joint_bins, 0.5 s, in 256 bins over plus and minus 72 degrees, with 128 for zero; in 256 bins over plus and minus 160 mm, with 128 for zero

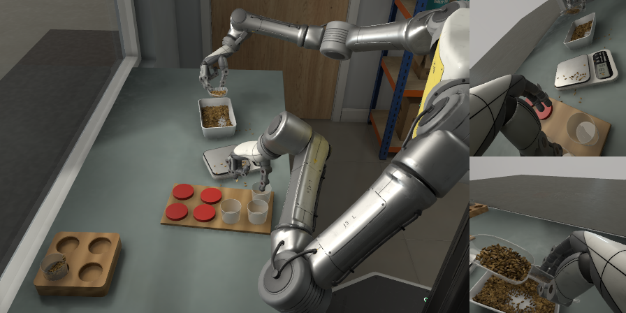R joints 52 39 -22 52 89 -73 -14, 770 -305 108, -26 48 -84, 89 46 -1, 15, tips 16 35 134, 26 66 135, 7 66 135, -11 47 60. L joints 32 41 -57 137 17 -91 62, 497 103 103, 1 0 -100, -95 30 -1, 66, tips 12 -10 134, 26 -92 135, 7 -92 135, -11 -44 71. Torso joints 726. Base. Camera 210 950 863, 29 -74 -61, -93 -36 0

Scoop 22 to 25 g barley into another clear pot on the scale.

128 128 128 128 128 128 128 1 129 128 128 128 128 128 128 128 128 128 128 128 127 124 121 128 123 129 125 162 128 128 128 128 128 128 128 128 128 128 128 128 128 128 128 128
